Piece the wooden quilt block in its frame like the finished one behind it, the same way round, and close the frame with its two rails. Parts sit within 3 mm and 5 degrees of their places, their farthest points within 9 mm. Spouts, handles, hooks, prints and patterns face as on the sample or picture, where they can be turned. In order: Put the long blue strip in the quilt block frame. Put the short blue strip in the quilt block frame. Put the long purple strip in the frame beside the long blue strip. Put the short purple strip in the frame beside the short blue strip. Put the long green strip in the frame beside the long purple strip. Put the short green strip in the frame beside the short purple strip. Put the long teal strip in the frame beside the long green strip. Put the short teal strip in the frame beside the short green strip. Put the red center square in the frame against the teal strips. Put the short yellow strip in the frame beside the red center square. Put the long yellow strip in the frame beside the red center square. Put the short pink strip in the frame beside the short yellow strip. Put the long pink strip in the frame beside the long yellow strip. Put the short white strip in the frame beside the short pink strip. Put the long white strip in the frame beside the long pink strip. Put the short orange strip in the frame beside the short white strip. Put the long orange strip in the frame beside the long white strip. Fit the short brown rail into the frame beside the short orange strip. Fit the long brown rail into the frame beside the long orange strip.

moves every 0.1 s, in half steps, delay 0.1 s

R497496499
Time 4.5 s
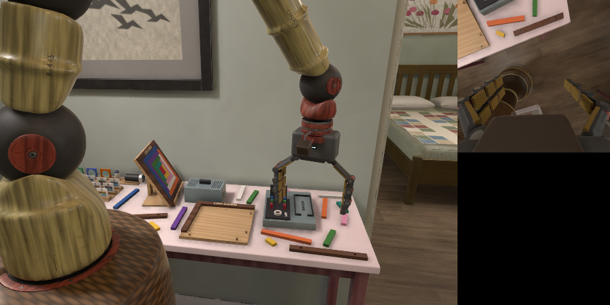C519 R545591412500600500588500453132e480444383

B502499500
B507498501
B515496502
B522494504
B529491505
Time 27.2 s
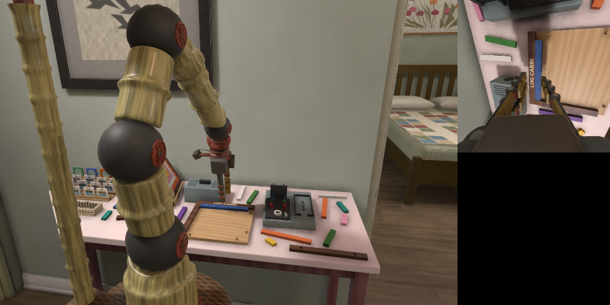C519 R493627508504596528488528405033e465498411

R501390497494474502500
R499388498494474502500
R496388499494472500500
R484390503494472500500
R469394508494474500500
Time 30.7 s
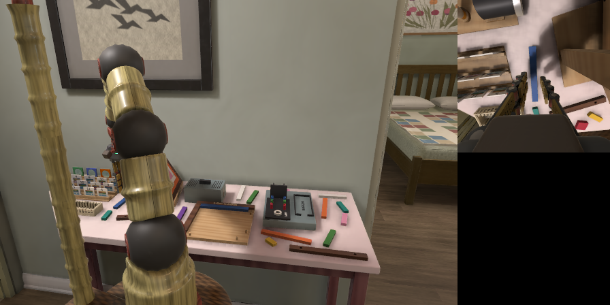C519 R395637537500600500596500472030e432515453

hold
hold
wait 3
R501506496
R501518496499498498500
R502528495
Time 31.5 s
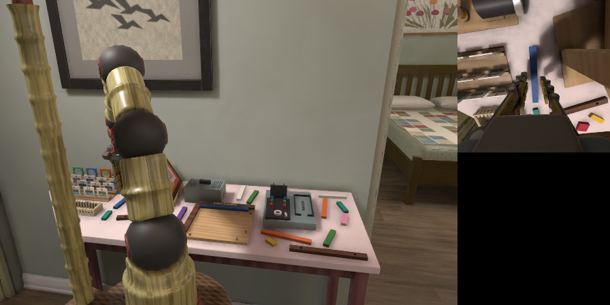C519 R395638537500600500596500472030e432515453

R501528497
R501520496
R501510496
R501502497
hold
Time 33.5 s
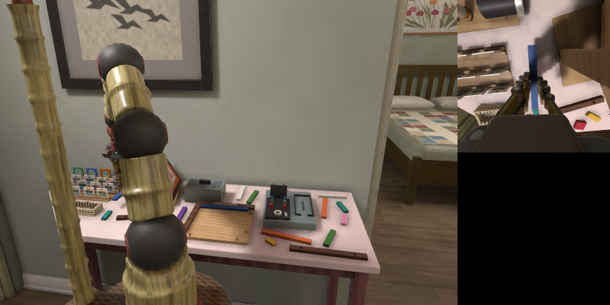C519 R395633536500600501597500474017e433514452

R499388498498498501500
R501388497
R501386497
R505386496499500498500
R517390488499498498500
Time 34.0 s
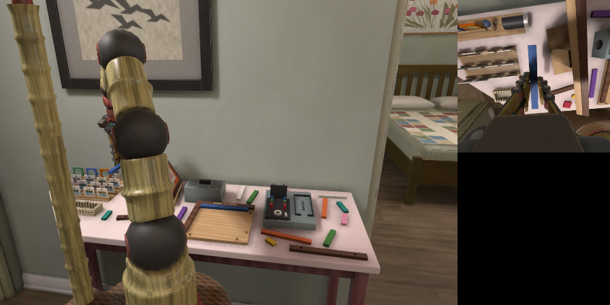C519 R395605536499600500597501475017e436507444

R531396481
R554412467
R574432456
R588458447500498500500
R593478445
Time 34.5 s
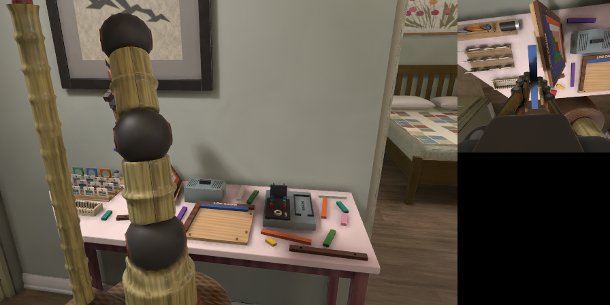C519 R408583529500600501597501476017e444499433

R594492442
R596496442
R596498442499498498500
R598498441
R598498441
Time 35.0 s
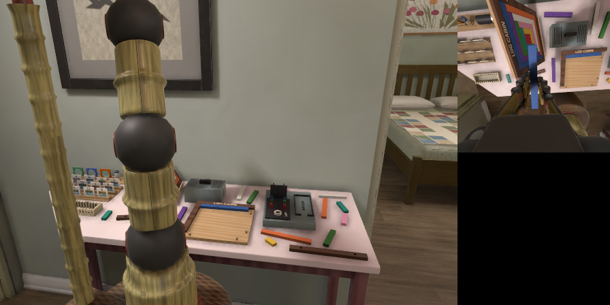C519 R432581514499600501597501477017e454493414

R598500441
R596500442497498499500
R596500442
R597508444
R595522444499498496500
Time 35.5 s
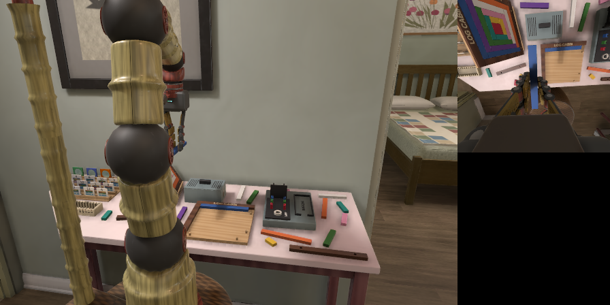C519 R457581499498600500598502478017e459492398

R584546450
R569568460
R548590473
R528604484501498497500
R512610492
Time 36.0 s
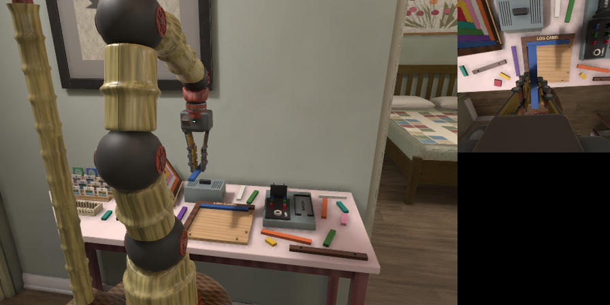C519 R474598489500600499598500479017e459493392

R504610494502498499500
R501608496
R501602497
R499588498
R499572498502498499500
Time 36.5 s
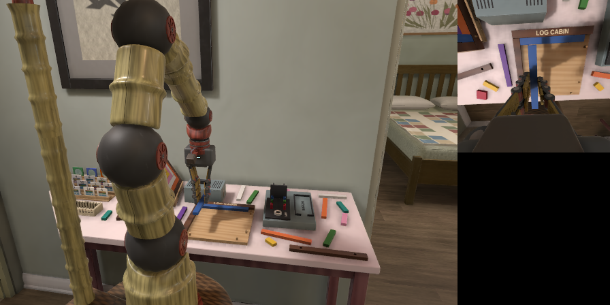C519 R475626489500600500598500480017e461496404

R499550496
R501528497
R501510497
hold
R499498498
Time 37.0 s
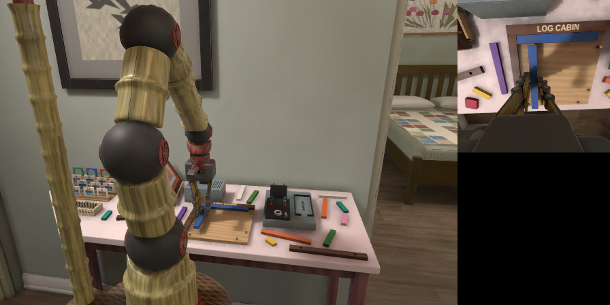C519 R475636489500600500598500481017e462498411

hold
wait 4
R502506499500498500500
R501514502
R501520502
R500518500
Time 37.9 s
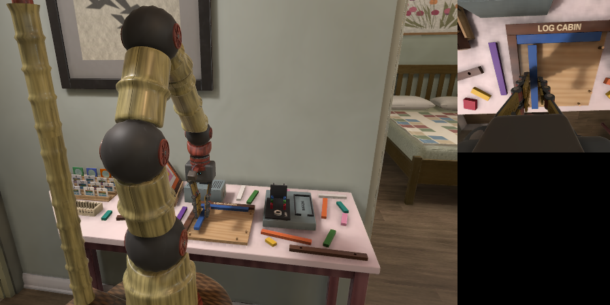C519 R475638489500600500598500482017e462498413

R501514497
R501506497501500502516
hold
R499500498500500500500
hold
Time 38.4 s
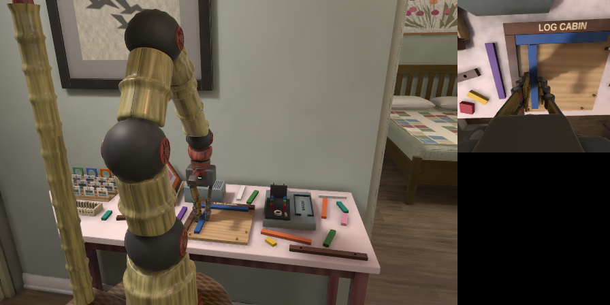C519 R475641490500600500598500482017e463499415

hold
R501498497
hold
hold
R501496497501500502500
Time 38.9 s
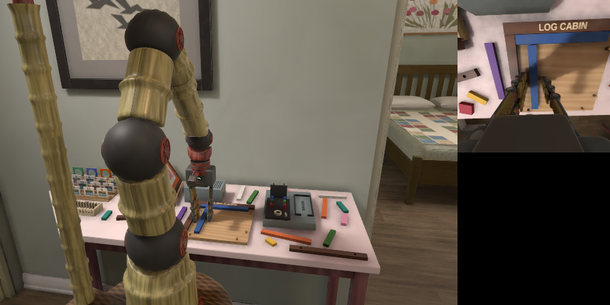C519 R475642490500600500598500482033e463499416

R503492497503500516500
R505486496507500532500
R504486499507502540500
R496490499507500538500
R484494501504500524500
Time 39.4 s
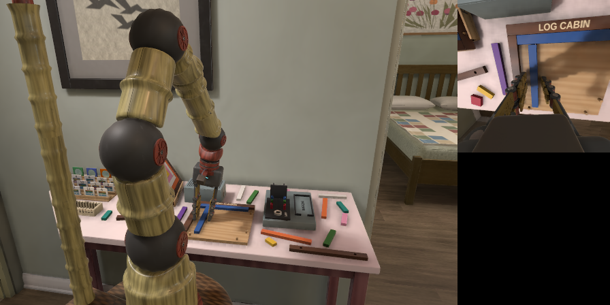C519 R476640489482598503597518482033e466499415

R476496504
R474496505
R477498506
R485498505
R491498503
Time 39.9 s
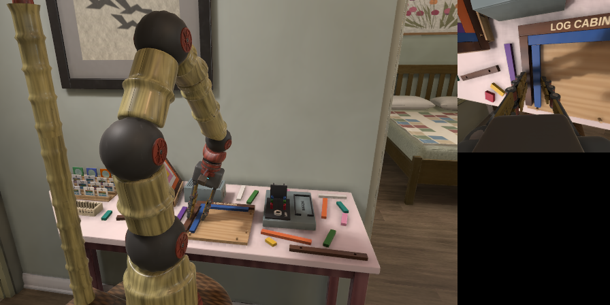C519 R470639491472596505594529482033e466500416

hold
hold
hold
R506490498
R508480497
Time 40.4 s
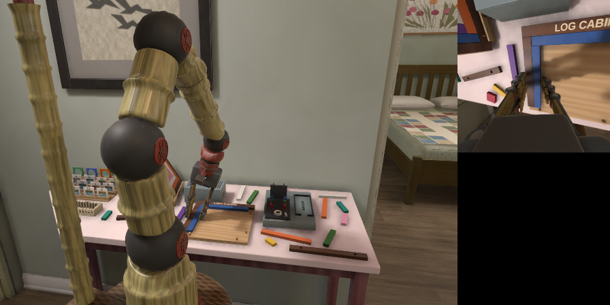C519 R469640492472596505594529482033e466500417

R502468499501500497500
R488460502501500496497
R472466510499498490500
R460482514496498482500
R455494517497498478500
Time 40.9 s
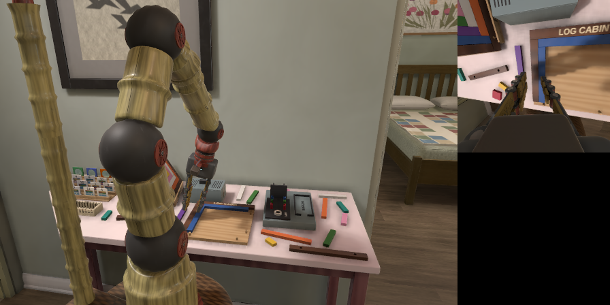C519 R466632493477597504596523483033e464498412

R453498518497498478500
R456506515497498480500
R460514514497498480500
R473518507499498484500
R486516503499500490500
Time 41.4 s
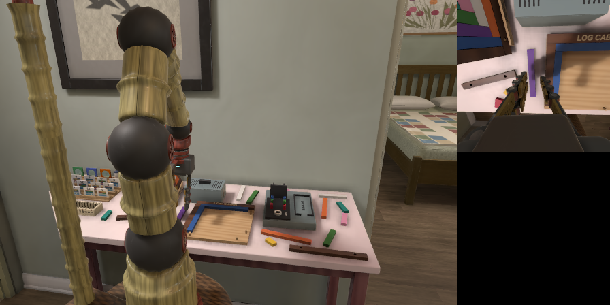C519 R455635498497600501599503484030e459498416

R497508499
hold
hold
R501498497
hold
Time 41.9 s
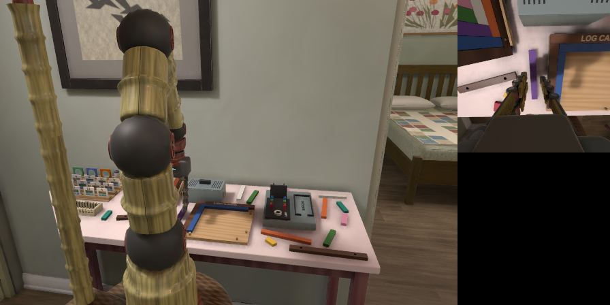C519 R454637498500600500599500484030e458499419

hold
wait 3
R499508498
R499520496
R499528496
R501526497
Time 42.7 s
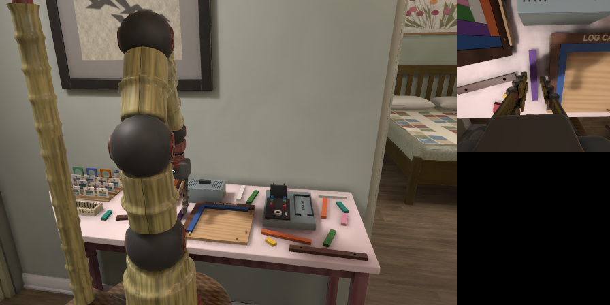C519 R453639498500600500599500484030e458500421

R501518497
R501510497
R499504498
hold
hold
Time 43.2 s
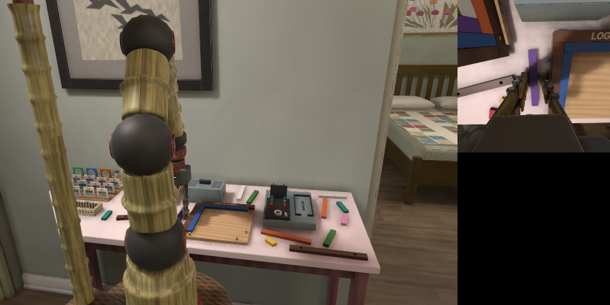C519 R453644498500600500599500484030e457501424

R501496497500498500481
hold
R501496497500500500500
R501498497
hold
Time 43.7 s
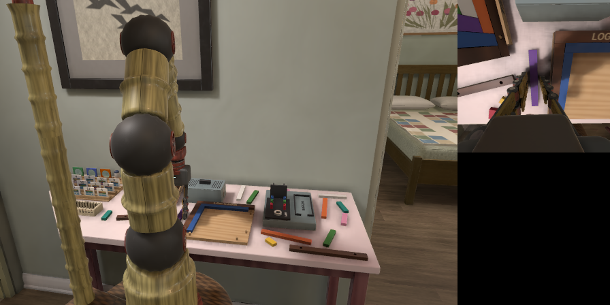C519 R453644498500600500599500485025e457501424

hold
hold
hold
R501496497
R501484497500498500500
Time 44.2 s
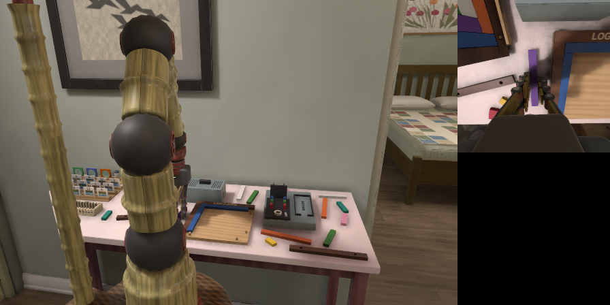C519 R453644498500600500599500484017e457501424

R502472499500494500500
R506464498500484500500
R510462499500474500500
R516464499500466500500
R523470500500462500500
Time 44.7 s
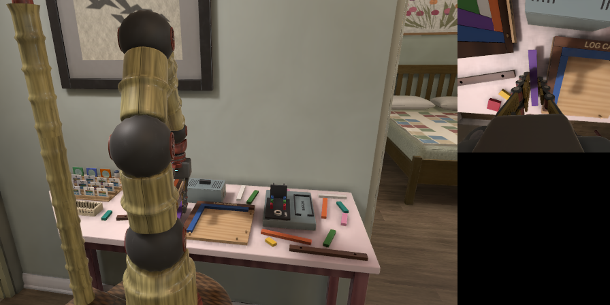C519 R455637498500600500600500498017e458499420

R529476499500462500500
R534478499500462500500
R535482498500462500500
R536486500502462499500
R536490500502462499500
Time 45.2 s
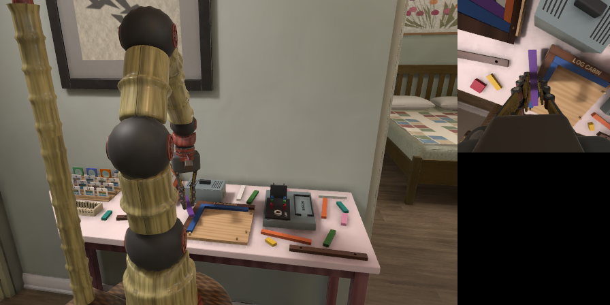C519 R463632498499600500595501533017e460498416

R535492498500462500500
R537494498499462498500
R538496500499462498500
R538496500500462500500
R538496500500462500500
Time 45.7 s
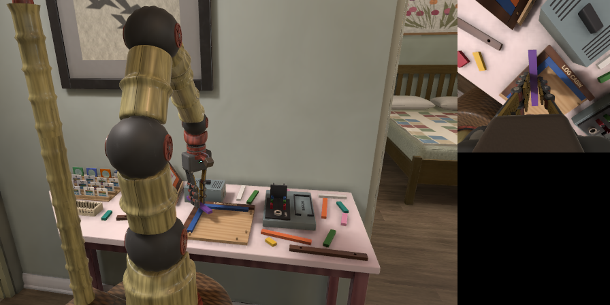C519 R472631499500600500578501563017e462498417

R537496498502462499500
R537498498502462499500
R535500498502462499500
R538500500499462498500
R538502500499460498500
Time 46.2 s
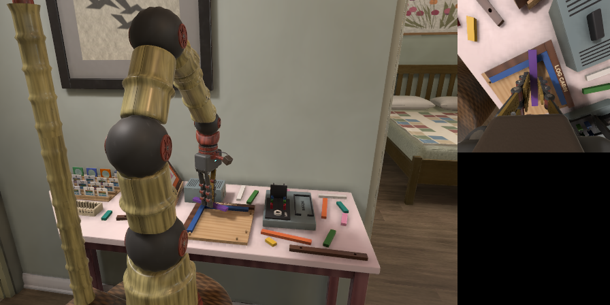C519 R482632499499600500552500586017e464498417

R536504500500462500500
R535506498502464499500
R534508499502468499500
R525512498499476498500
R516514499499486498500
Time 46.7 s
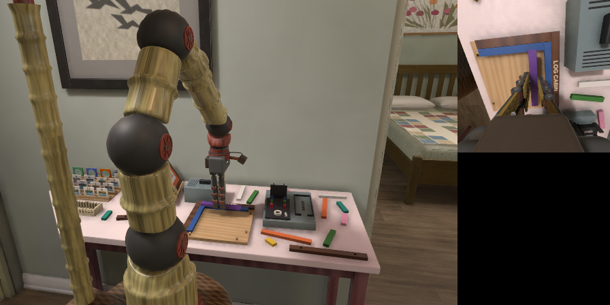C519 R491634499499600500522500598017e467499420

R508510499
hold
hold
hold
hold
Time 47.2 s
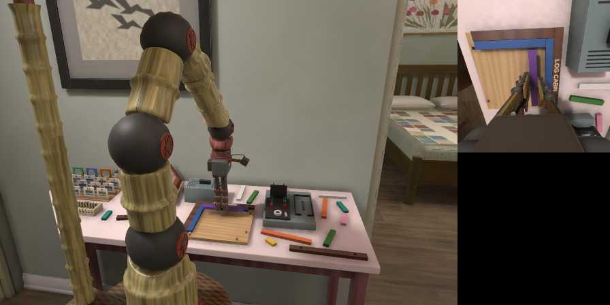C519 R492636499500600500518500598017e468500422

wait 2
R499504496
R498514494501502502500
R497520497
R499518498
R499512498
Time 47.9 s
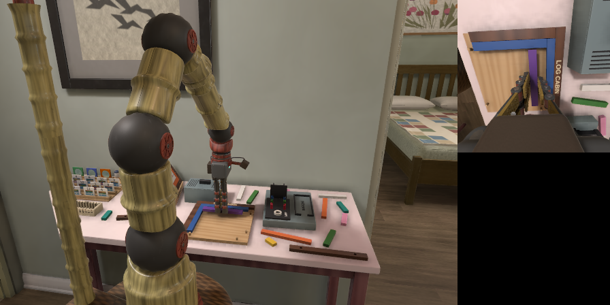C519 R492639499499600500519500598017e468501424

R499508498500500500516
R499502498
hold
hold
hold
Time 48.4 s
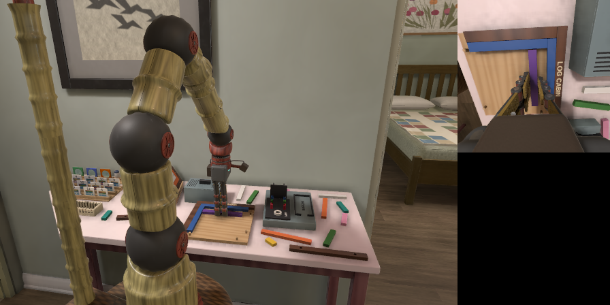C519 R492641499500600500519500598017e469501425

hold
hold
hold
R501496497504500499500
R500494494518500496500
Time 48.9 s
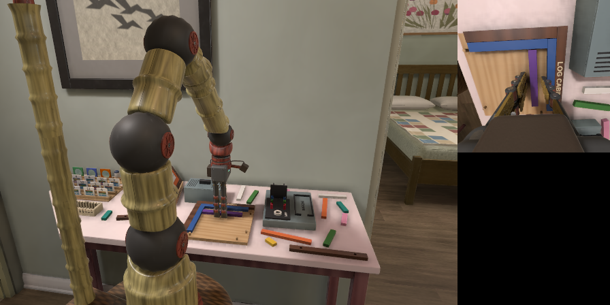C519 R492641499500600500519500598033e469501425

R499490492530500494500
R502488493538500493500
R503490501538500493500
R505494513524500496500
R503496522
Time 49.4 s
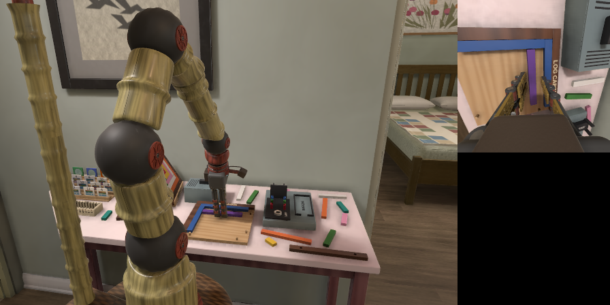C519 R492640499505596527518473594033e465499412

R503498528
R501498523500500500500
R499496515
R499496509
hold
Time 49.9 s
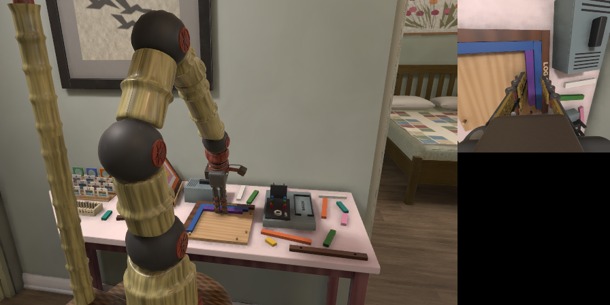C519 R492640505505596528518472594033e466500414

hold
R500490494
R499480490
R499464492500502500500
R501450496498502501497
R498430507496502501500
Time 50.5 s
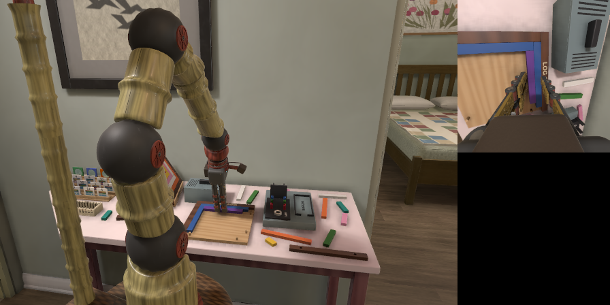C519 R492636504505596528519471594033e465499411

R495414516494502500500
R487412536494502500500
R478422558494502502500
R471444577494502502500
R467466589494502502500
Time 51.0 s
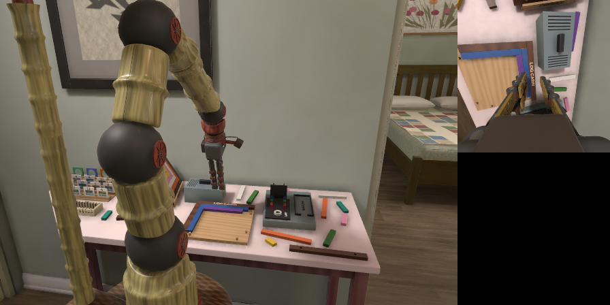C519 R489617511505597524521476595030e463496408

R463484595494502502500
R463492597496502501500
R463496597496502501500
R465500594497502503500
R464510593497502503500
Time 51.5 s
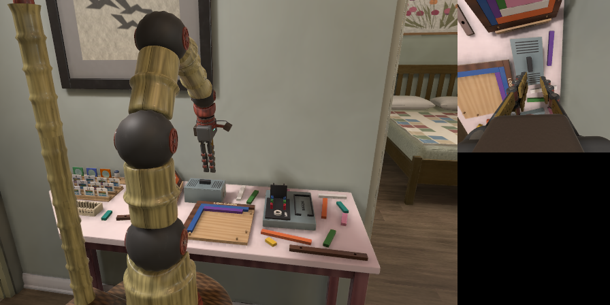C519 R480612537505598518523482596030e464500430

R467524589499504503500
R470548578498504501500
R476566561498502501500
R485570537497502503500
R495562516497502503500
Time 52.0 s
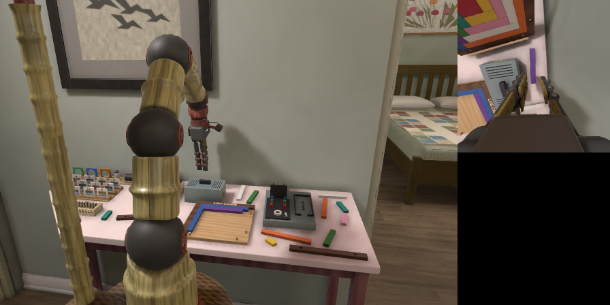C519 R471622559504599513526486596030e462511454

R501546502499502503500
R501528497498502501500
R501510497
hold
hold
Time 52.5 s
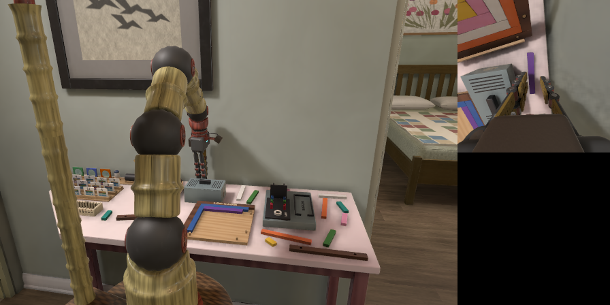C519 R471634562503599510528490596030e463516461

hold
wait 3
R499506496
R496514495
R496524495
R499528496
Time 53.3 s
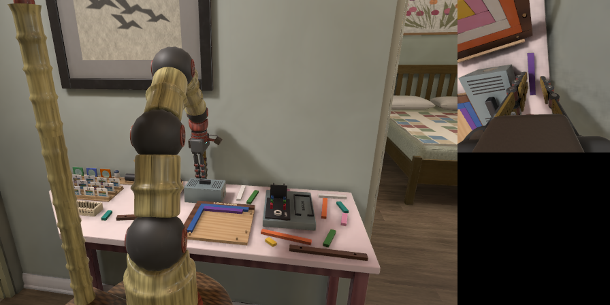C519 R470636561503599510528490596030e462517461

R499532496
R499528498
R501520497
R501510497
R501502497
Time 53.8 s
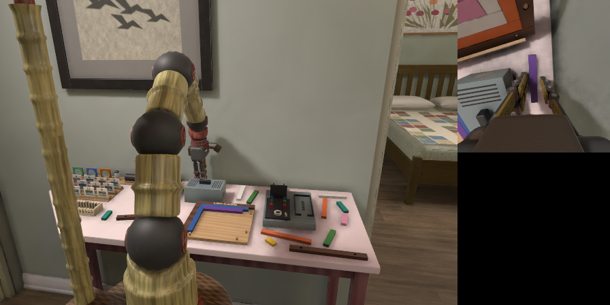C519 R470644561503599510528490596030e462520464

hold
R501496497501500502481
hold
hold
hold
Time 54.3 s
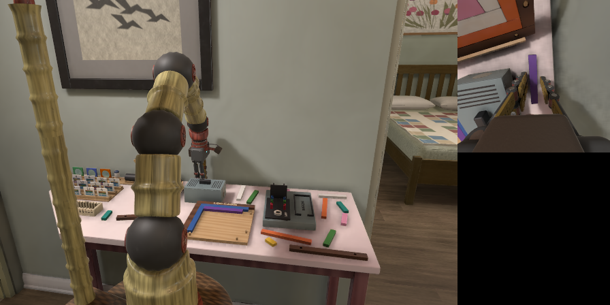C519 R470644561502599510528490596030e463520464

hold
hold
hold
hold
hold
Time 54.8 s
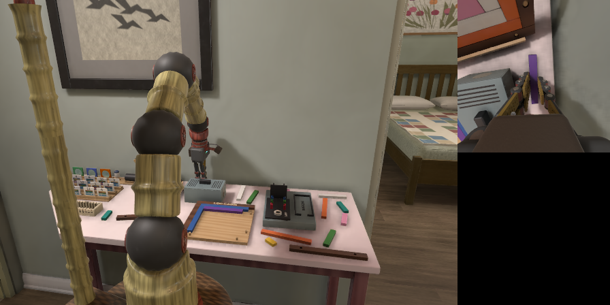C519 R470644561502599510528490596017e463520464

hold
R499494498
R499484498500502500500
R501470497500506500500
R501448497500516500500
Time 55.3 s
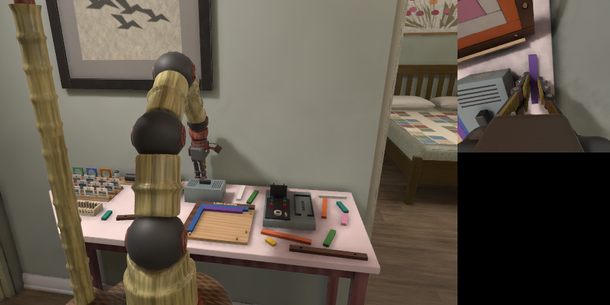C519 R470643561503599510529490595017e463520464

R501430496500526500500
R501414491500534500500
R504408482500536500500
R507410464500536500500
R507418445498536501500
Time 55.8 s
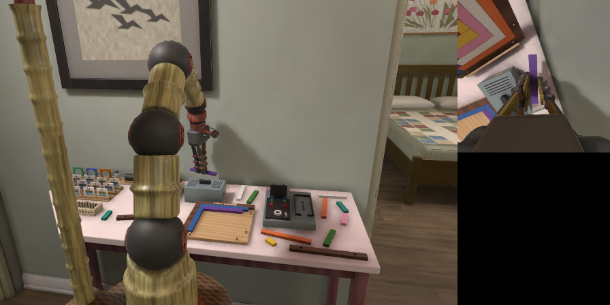C519 R470624559505599509552489584017e462513457

R508438425498536501500
R511458414497536499500
R514478404497536499500
R513488403498538501500
R515496400498538501500
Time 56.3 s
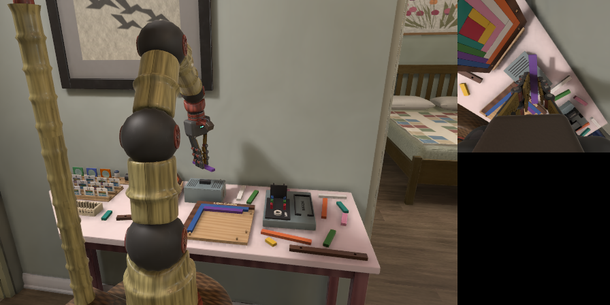C519 R473612538508599507577489563017e461502438

R515498400498536501500
R513500401498536501500
R512500399498536501500
R512502399497536499500
R513506403497536499500
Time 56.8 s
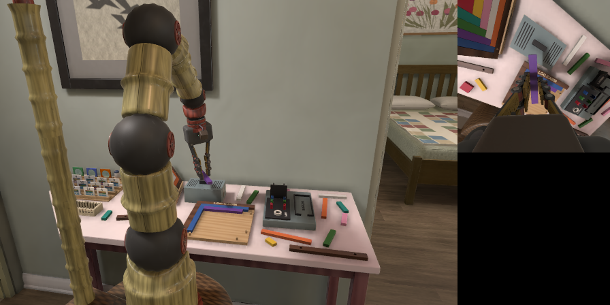C519 R476612513509599505593490534017e461497418

R513520407498536501500
R513538413498536501500
R511560427498538501500
R507574447498536501500
R504574467500534500500
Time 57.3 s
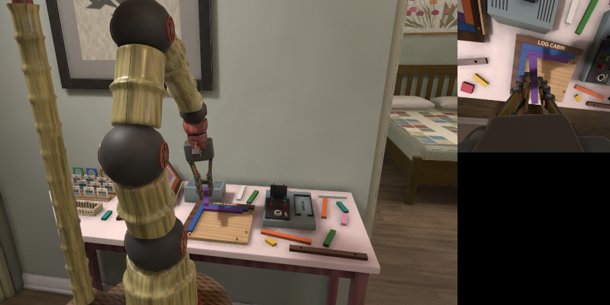C519 R478622491510600501600490502017e460495404

R502564482500532500500
R501544491500524500500
R501528496500514500500
R501510497
R501502497
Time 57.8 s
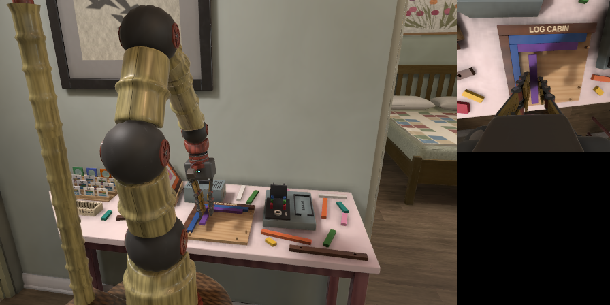C519 R479636488510600498598490481017e461498411

hold
hold
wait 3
R502504499501500497500
R503512501501498496500
R503518501499498496500
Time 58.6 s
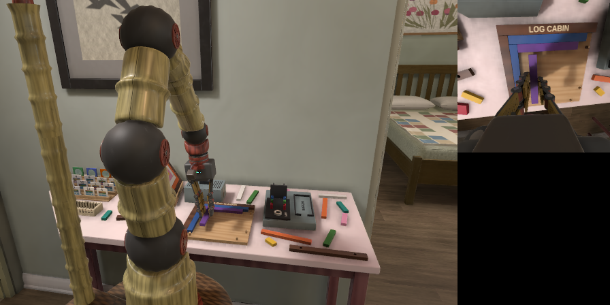C519 R479636488510599498598490481017e461498412

R503518501
R502512499
R501506497502500499516
hold
R499498498
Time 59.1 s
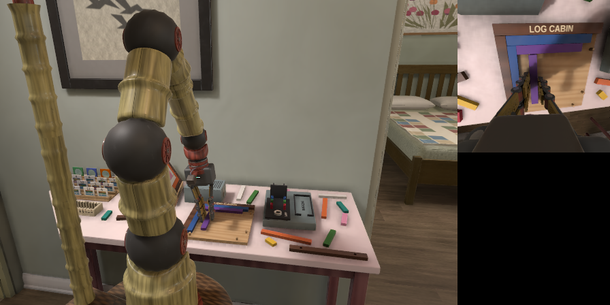C519 R479641489512599498598488482017e462499415

hold
hold
R501498497
R501498497501500504500
R503498497501500516500
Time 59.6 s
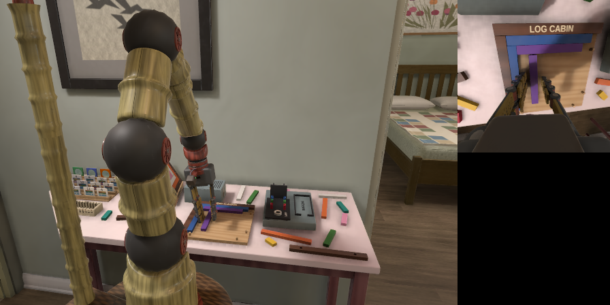C519 R479641489512599498598488482033e462500416

R507496496503500528500
R507494496505500534500
R505492496508500535500
R501492497508500537500
R495492498508500535500
